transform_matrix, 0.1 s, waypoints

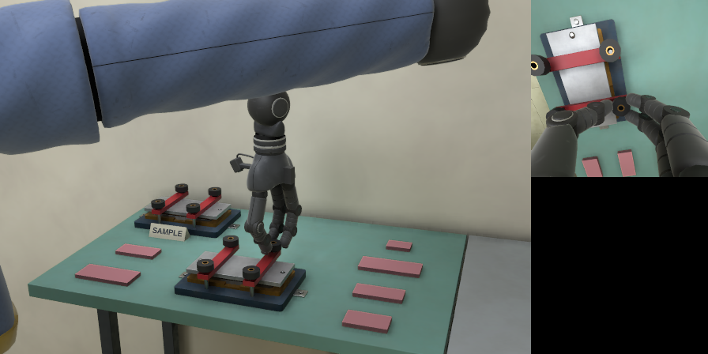R 701 -17 876, 0 0 -100, 97 25 0, 19, tips 0 -22 176, 15 19 177, -15 20 178. Base. Camera -56 -875 1376, 62 72 -31, 75 -66 -2
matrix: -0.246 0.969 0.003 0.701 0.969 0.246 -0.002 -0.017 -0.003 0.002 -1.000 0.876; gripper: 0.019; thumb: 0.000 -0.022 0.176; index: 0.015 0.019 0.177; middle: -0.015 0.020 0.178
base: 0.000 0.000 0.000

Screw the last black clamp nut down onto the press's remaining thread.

matrix: -0.288 0.958 0.002 0.701 0.958 0.288 -0.001 -0.016 -0.002 0.002 -1.000 0.876; gripper: 0.005; thumb: 0.000 -0.023 0.176; index: 0.015 0.018 0.177; middle: -0.015 0.019 0.178
